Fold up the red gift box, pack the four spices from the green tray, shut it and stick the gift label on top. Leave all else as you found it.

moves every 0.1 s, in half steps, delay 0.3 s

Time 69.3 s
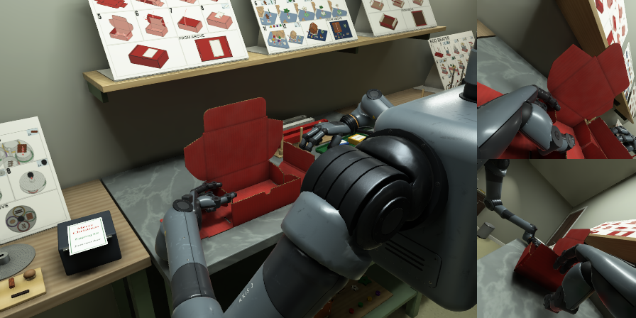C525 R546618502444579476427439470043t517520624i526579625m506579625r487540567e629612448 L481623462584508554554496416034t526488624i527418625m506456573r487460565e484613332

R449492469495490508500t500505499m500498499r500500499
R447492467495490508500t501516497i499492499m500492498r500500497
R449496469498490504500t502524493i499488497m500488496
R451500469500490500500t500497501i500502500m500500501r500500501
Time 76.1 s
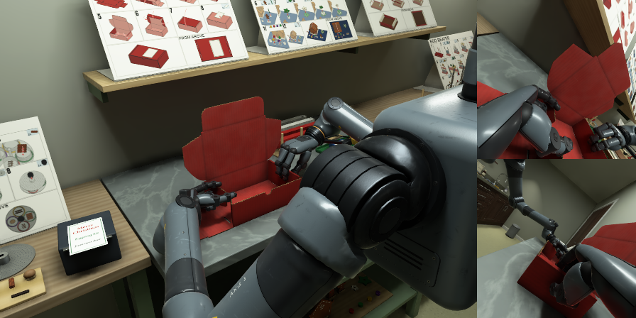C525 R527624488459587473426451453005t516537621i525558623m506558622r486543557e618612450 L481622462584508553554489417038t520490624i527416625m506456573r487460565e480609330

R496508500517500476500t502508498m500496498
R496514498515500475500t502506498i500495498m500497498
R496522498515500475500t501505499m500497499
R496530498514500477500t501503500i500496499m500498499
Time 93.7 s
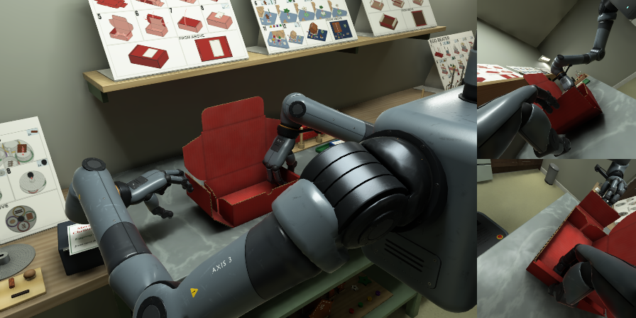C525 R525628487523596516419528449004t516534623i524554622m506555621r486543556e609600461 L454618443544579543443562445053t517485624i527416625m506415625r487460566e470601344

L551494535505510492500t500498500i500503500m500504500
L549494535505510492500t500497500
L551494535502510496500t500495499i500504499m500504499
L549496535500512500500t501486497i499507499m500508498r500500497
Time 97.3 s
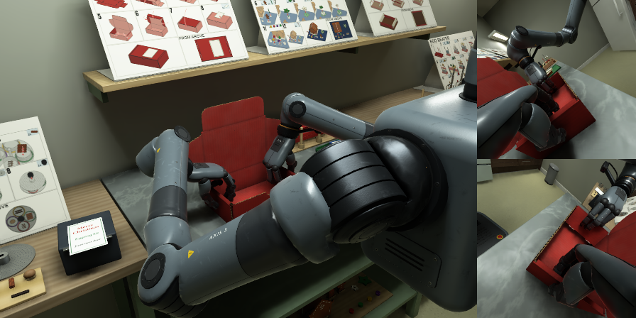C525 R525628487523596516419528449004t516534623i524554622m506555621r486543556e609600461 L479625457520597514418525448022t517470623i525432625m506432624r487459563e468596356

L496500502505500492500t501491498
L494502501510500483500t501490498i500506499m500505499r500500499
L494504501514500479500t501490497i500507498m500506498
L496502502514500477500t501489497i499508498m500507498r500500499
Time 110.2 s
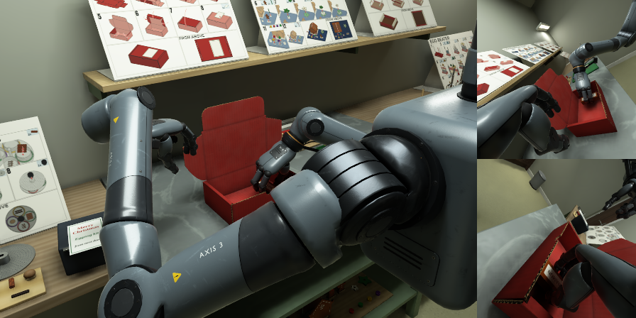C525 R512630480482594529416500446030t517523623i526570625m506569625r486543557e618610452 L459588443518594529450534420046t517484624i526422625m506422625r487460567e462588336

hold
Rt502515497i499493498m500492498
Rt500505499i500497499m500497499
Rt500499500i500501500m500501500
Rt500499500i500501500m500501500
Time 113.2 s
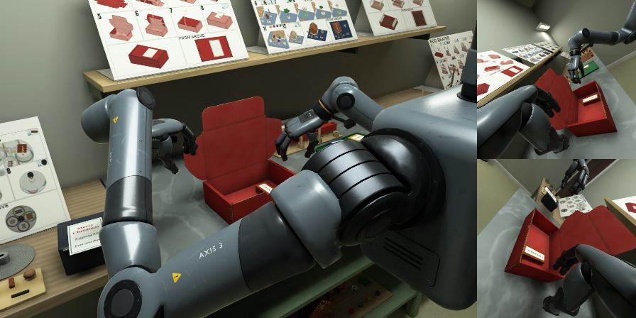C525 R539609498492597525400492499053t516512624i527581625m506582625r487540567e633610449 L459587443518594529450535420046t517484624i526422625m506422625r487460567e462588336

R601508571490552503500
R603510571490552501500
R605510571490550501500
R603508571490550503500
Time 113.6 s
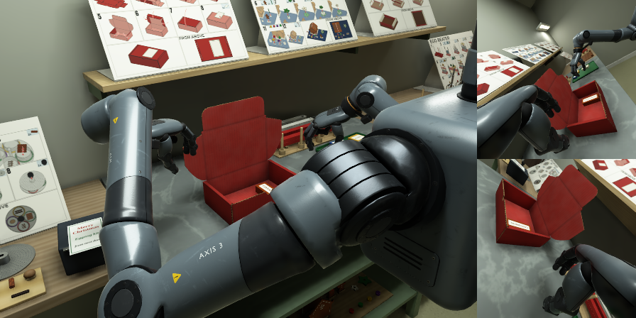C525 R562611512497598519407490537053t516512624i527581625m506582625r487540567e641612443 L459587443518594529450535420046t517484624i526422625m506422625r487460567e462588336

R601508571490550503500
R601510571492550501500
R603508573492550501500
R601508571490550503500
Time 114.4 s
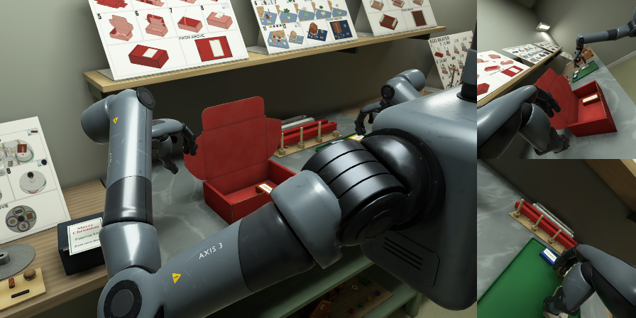C525 R607615542500600502459498591053t516512624i527581625m506582625r487540567e646608446 L459587443518594529450535420046t517484624i526422625m506422625r487460567e462588336

hold
hold
hold
hold
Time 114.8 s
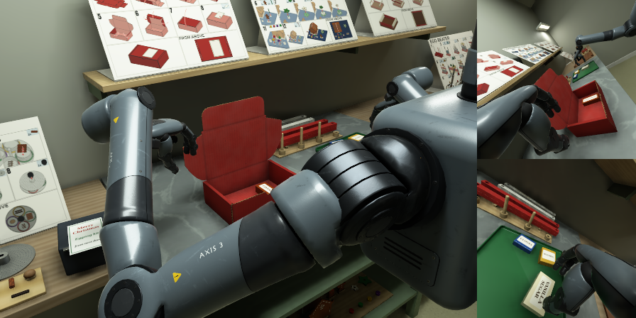C525 R616616548499600500473500596053t516512624i527581625m506582625r487540567e646607448 L459588443518594529450534420046t517484624i526422625m506422625r487460567e462588336

R498504500t501495500i501506500m500505500
R498506500t501489500i501511500m500511500
R500508500t500484500i501515500m500516500
R502510500t500484500i501511501m500515500
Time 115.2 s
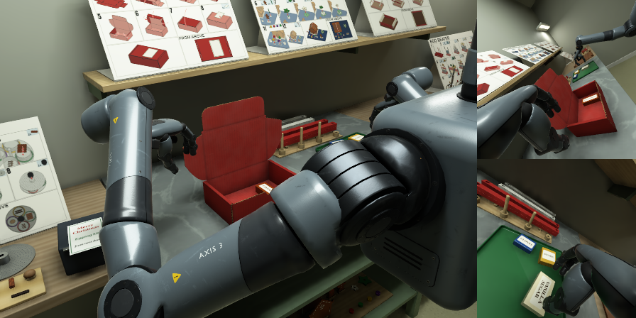C525 R616616548500600500473500596054t516512624i527581625m506582625r487540567e646607447 L459588443518594529450534420046t517484624i526422625m506422625r487460567e462588336

R500512498i501507501
R500510498i501505500
R500510500
R500510500
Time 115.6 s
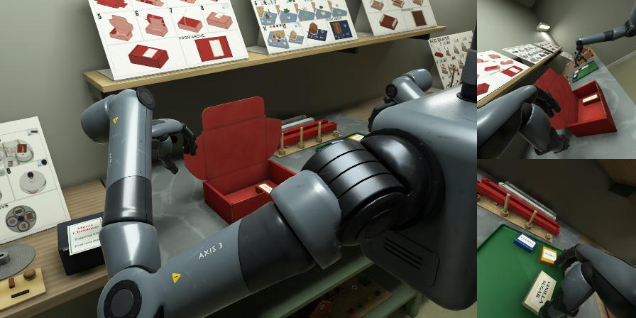C525 R616618548500600500473500596088t517494624i528597625m506599625r487540567e646607447 L459587443518594529450534420046t517484624i526422625m506422625r487460567e462588336

R500510498500498500500
R500510498
R500510500
R500512500
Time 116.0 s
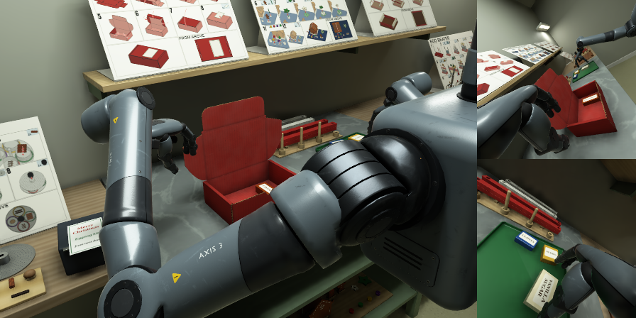C525 R616620548500600500473500596093t517492623i529601625m506601625r487540567e646608446 L459588443518594529450534420046t517484624i526422625m506422625r487460567e462588336

R500526498
R502540498500498500500
R502542498
R502534498
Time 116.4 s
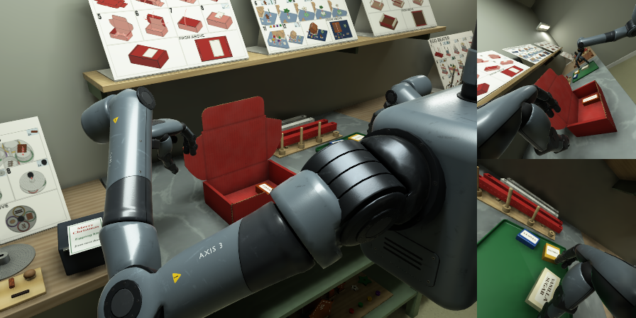C525 R616623548500600500472500596093t517492623i529601625m506601625r487540567e646609445 L459587443518594529450534420046t517484624i526422625m506422625r487460567e462588336

R500520498
hold
hold
hold
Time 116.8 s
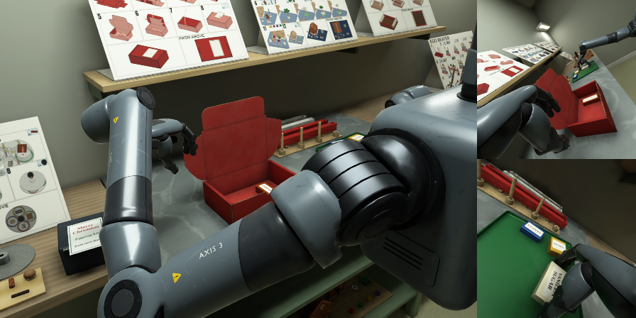C525 R616631547500600500471500596093t517492623i529601625m506601625r487540567e646611442 L459587443518594529450534420046t517484624i526422625m506422625r487460567e462588336

Rt500504501i500498500m500498500
R500502500t500506501i500496500m500496500
Rt500506500
Ri500497500m500495500
Rt500502499i500497499m500495500
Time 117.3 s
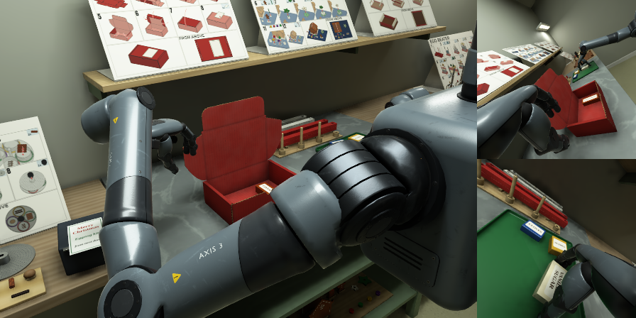C525 R616631547500600501471499596089t517495624i528599625m506601625r487540567e646611442 L459587443518594529450534420046t517484624i526422625m506422625r487460567e462588336

Rt500504500i500496500m500495500
Rt500505500i500496500m500495500
Rt500506500i499495500m500494500
Rt500505500
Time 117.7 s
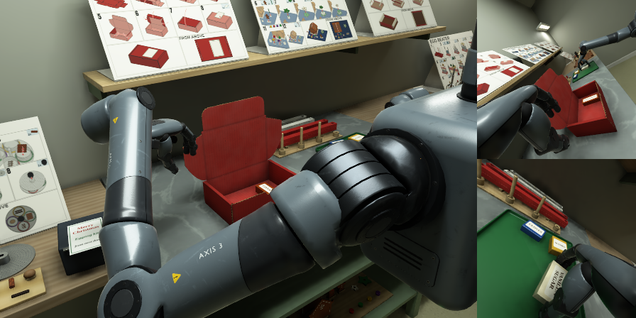C525 R616631547500600500471500596079t517500624i528594625m506597624r487540567e646611442 L459587443518594529450534420046t517484624i526422625m506422625r487460567e462588336

Rt499500500i500501500m500494501
Rt500499500m500495500
Rm500495500
Rt500504500i500498500m500499500
Rt500513500i500494500m500497500r500500498
R500500500t501521500i499491501m500493500r500500497
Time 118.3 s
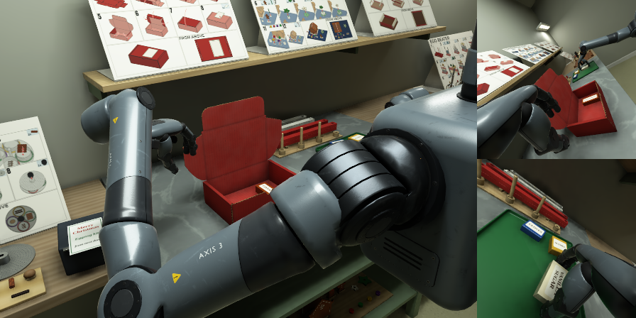C525 R616631547500600500471500596074t517502623i528593625m506591624r487540567e646611442 L459587443518594529450534420046t517484624i526422625m506422625r487460567e462588336

Rt501522500i499490501m500490500
Rt501522499i499488500m500488499r500500497
Rt501521499r500500497
hold
Rr500500497
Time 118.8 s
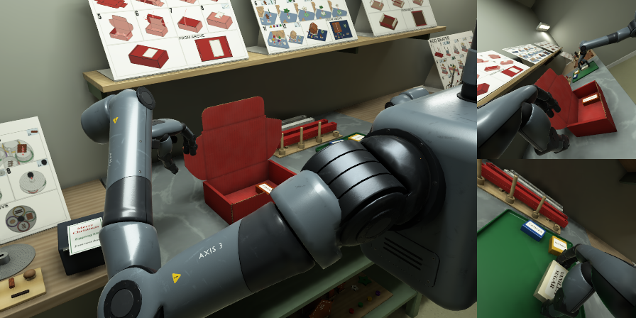C525 R616631547500600500471500596070t516505624i528591625m506591624r487540564e646611442 L459587443518594529450534420046t517484624i526422625m506422625r487460567e462588336

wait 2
Rt502521499r500501497
R502494500
R502486500
R500472500
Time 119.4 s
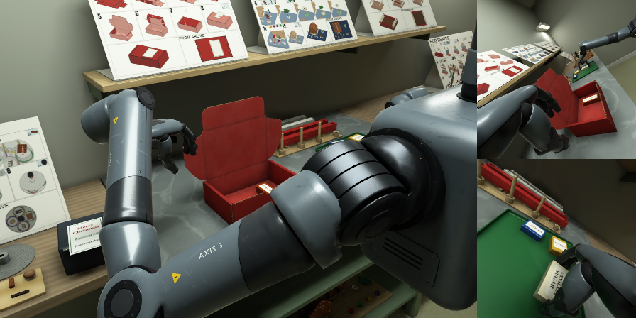C525 R616631547500600500471500596070t516505624i528591625m506591624r487540560e646611442 L459587443518594529450534420046t517484624i526422625m506422625r487460567e462588336

R498464500r500501499
R500458500
R500458500
R500472500
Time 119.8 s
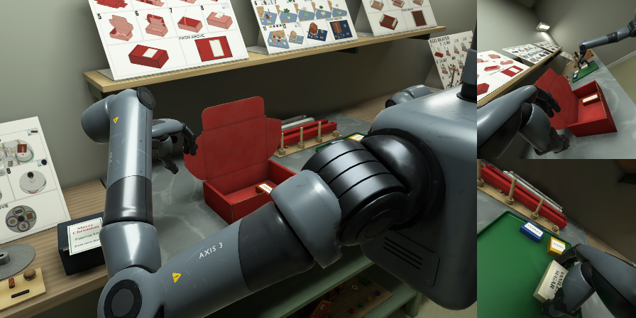C525 R616627547500600500471500596070t516505624i528591625m506591624r487541557e646610444 L459588443518594529450534420046t517484624i526422625m506422625r487460567e462588336

hold
hold
hold
R466496475500484500500
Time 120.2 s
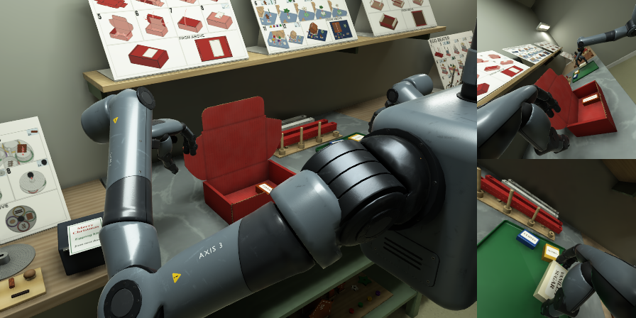C525 R616620547500600500471500596070t516505624i528591625m506591624r486542556e646608446 L459587443518594529450534420046t517484624i526422625m506422625r487460567e462588336

R429490449500470500500
R408488432500462500500e488518483
R405486428500458500500
R401488426500456500500
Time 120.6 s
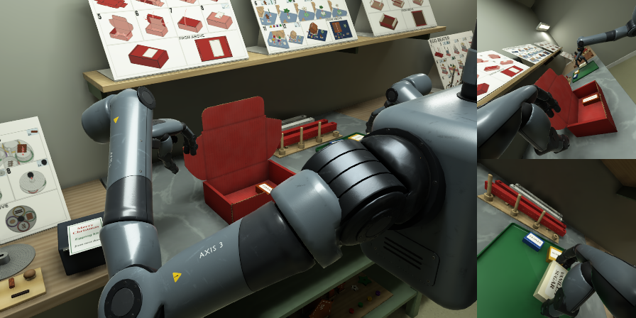C525 R609620542500600500461500592070t516505624i528591625m506591624r486542556e646609444 L459587444518594529450534420046t517484624i526422625m506422625r487460567e462588336

R399488426498456502500
R399488427498456502500
R401486428500458500500
R399486426500458500500
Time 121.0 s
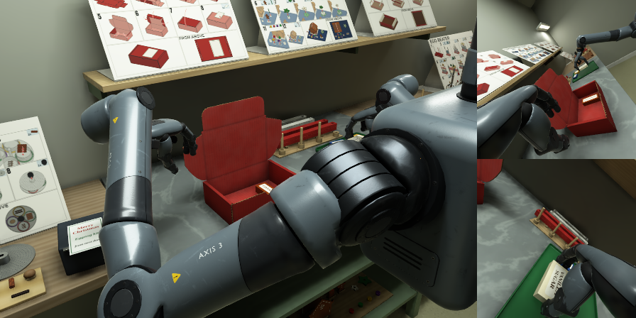C525 R585617525500600500431500572070t516505624i528591625m506591624r486542556e643612442 L459587443518594529450534420046t517484624i526422625m506422625r487460567e462588336

R399486426498456502500
R399486427498456502500
R401486428500456502500
R401486426500456500500e450498519
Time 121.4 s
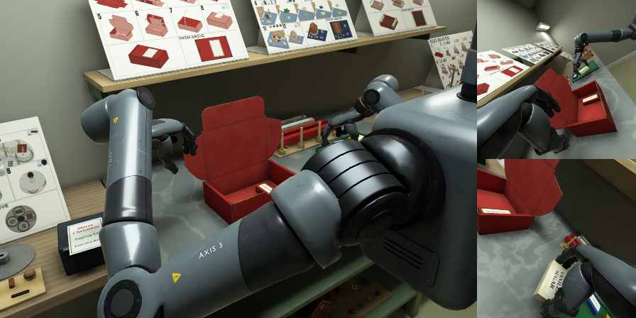C525 R566614511500600500414500550070t516505624i528591625m506591624r486542556e638612444 L459587443518594529450534420046t517484624i526422625m506422625r487460567e462588336

R401488426498456500500
R399488426498456502500
R399488427500456502500
R401488428500456502500
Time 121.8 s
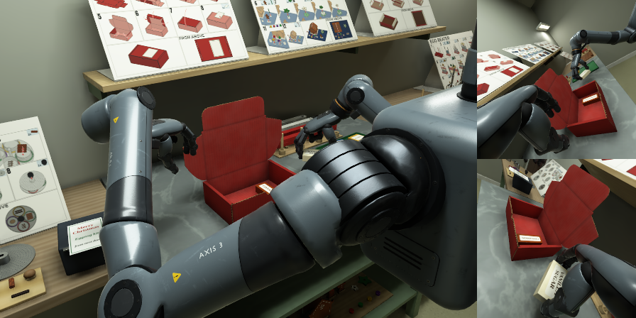C525 R544612495501600500402501520070t516505624i528591625m506591624r486542556e628611449 L459587443518594529450534420046t517484624i526422625m506422625r487460567e462588336

R401488426500456500500
R401490426500456500500
R403494428500454502500
R406504432500450502500e419476502
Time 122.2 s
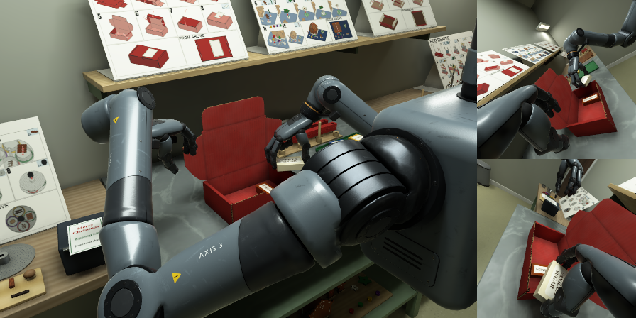C525 R522610480501600500401501486070t516505624i528591625m506591624r486542556e613608454 L459588443518594529450534420046t517484624i526422625m506422625r487460567e462588336

R419518442500452502500
R450546461500466502500
R482570484500484502500
R498576498
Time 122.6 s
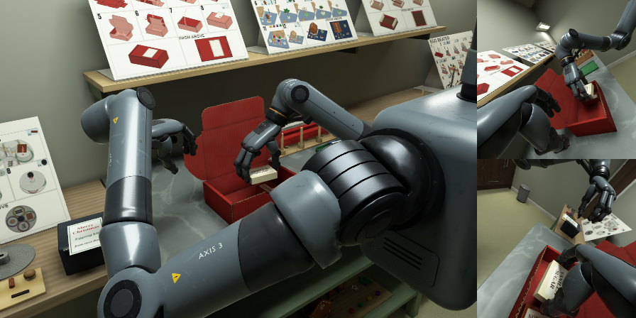C525 R501611465501600500412501452070t516505624i528591625m506591624r486542556e596602455 L459588443518594529450534420046t517484624i526422625m506422625r487460567e462588336

R502564502
R502552500
R500540500
R500522500
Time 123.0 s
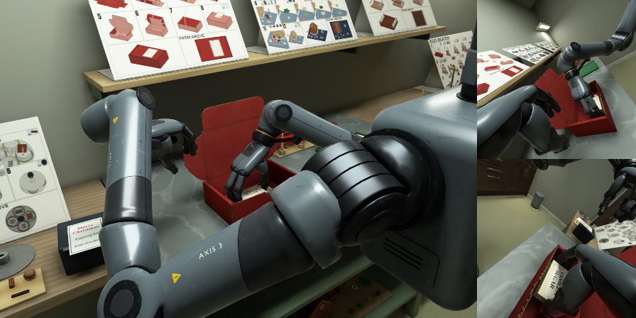C525 R499627463500600500416500445070t516505624i528591625m506591624r486542556e597605453 L459587443518594529450534420046t517484624i526422625m506422625r487460567e462588336

R500506500
hold
hold
Rt502516500i499492501m500492500
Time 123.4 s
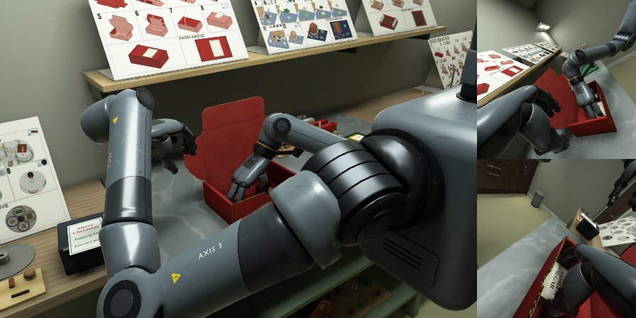C525 R499631463500600500416500446070t516505624i528591625m506591624r486542556e598606451 L459588443518594529450534420046t517484624i526422625m506422625r487460567e462588336

Rt501505500i500497500m500497500
Rt500499500i500501500m500501500
Ri500501500m500501500
Rt500499500i500502500m500502500
Rt500498500i500502500m500502500
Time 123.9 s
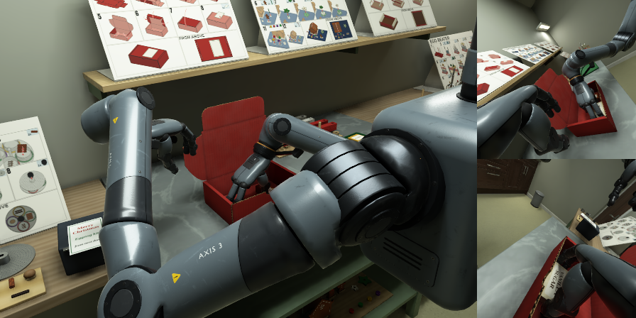C525 R499631463500600500416500446072t517503624i528592625m506591624r486542556e598606451 L459588443518594529450534420046t517484624i526422625m506422625r487460567e462588336

Rt500494500i500505500m500505500r500499502
Rt500494500i500504500m500504500r500499505
Rt500496500r500500506
Rr500499506
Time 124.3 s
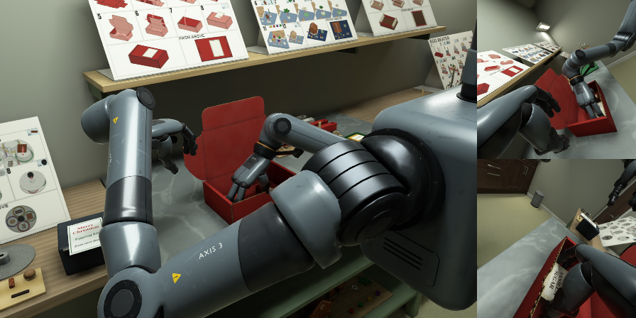C525 R499631463500600500416500446078t517500624i528595625m506594624r487542557e598606451 L459588443518594529450534420046t517484624i526422625m506422625r487460567e462588336

R500498500r500499505
R500496500r500499504
R500492500
R500480500
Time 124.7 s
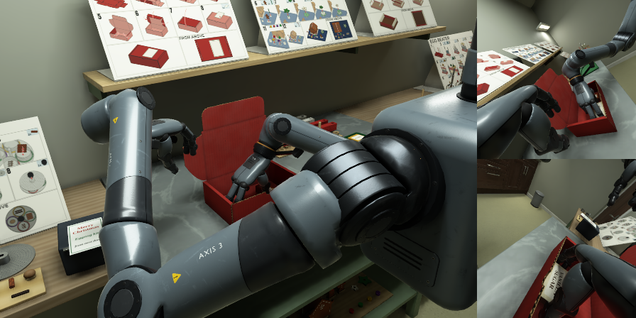C525 R499631463500600500416500446085t516496624i528597625m506597624r487541564e598606451 L459588443518594529450534420046t517484624i526422625m506422625r487460567e462588336

R500462500r500500501
R500442500
R504430502500502500500
R520428516500516502500
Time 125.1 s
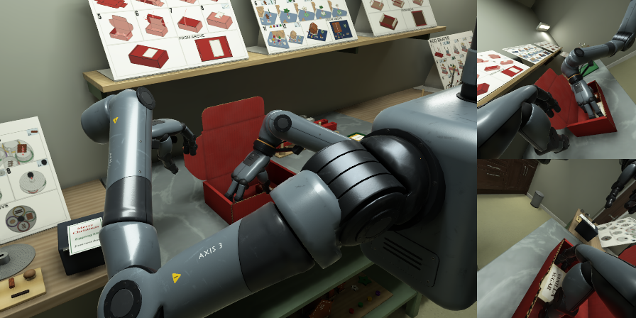C525 R499627463500600500416500446085t516496624i528597625m506597624r487540566e597605452 L459588443518594529450534420046t517484624i526422625m506422625r487460567e462588336

R543438532500532504500
R569460555501544506500e559524496
R589482571501550506500
R597498578501550506500
